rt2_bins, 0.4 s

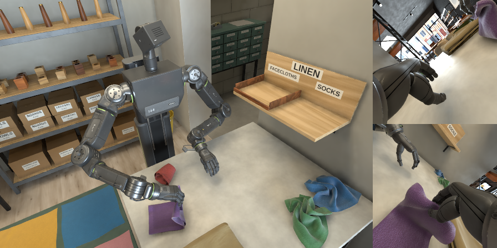R 533 -150 107, 9 27 -96, 30 91 29, 6, tips 13 32 103, 17 51 105, 4 51 105, -11 47 103, -23 48 92. L 445 73 56, 46 -3 -89, -88 5 -46, 40, tips 13 -13 104, 18 -66 105, 4 -65 106, -11 -66 102, -23 -67 92. Base. Camera 1081 -342 907, -73 36 -58, 49 87 -8

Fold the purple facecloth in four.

0 127 129 127 128 128 128 255 128 128 128 128 128 128 128 128 128 128 128 128 128 128 128 128 128 128 128 128 128 130 128 128 128 128 128 128 128 128 128 128 128 128 128 128 128 128 128 128
